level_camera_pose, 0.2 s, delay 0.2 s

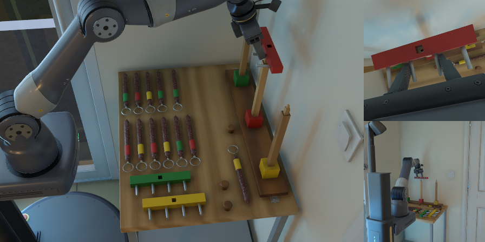R 228 724 919, 43 90 5, 11 0 -99, 57. Base. Camera 1078, 1 75 66, 100 -1 0
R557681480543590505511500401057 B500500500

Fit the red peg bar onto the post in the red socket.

R557684479543590505512500401047
